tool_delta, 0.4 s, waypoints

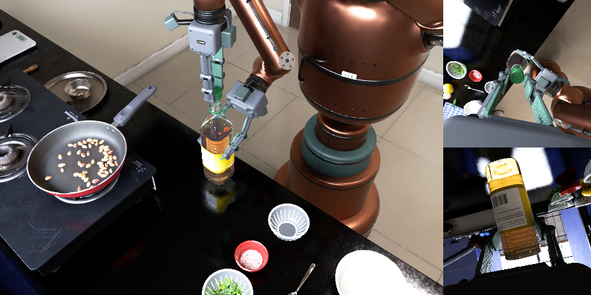R -39 796 741, -57 42 -71, 78 0 -62, 73. L -37 605 745, 0 100 0, 39 0 92, 35. Camera 924, -2 74 68, 100 3 0

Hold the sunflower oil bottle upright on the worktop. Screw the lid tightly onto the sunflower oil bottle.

R500500500500500500497 L500500522500500499495
